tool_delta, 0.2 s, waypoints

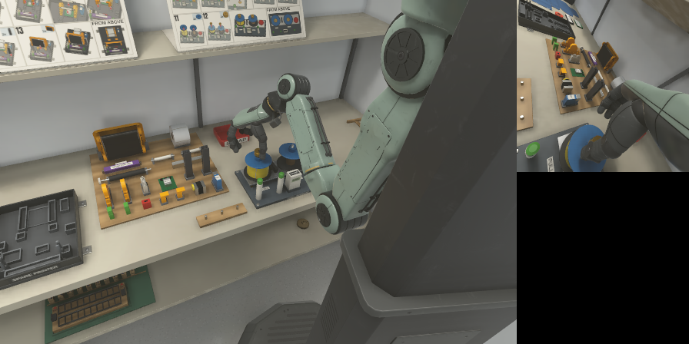R -3 622 806, 1 100 -1, -93 1 38, 70, tips 27 -2 149, 31 86 150, 8 87 150, -14 48 80. Base. Camera 747, 4 67 75, 100 -6 0

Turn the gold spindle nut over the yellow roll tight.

R481497501499499496468t497534499i500500500m500500500r500500500 B500500500
